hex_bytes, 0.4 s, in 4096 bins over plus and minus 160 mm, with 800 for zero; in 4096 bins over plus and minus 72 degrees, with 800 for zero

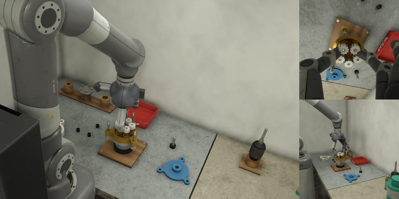R -14 715 855, 0 100 5, 11 -5 99, 37, tips 0 -31 174, 30 102 173, 0 29 177, -30 101 174. Camera 853, 7 58 81, 99 -11 0

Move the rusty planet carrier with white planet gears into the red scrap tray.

7EE8A357B7FB804798DAD8008008008007C08198008008008007CC80D
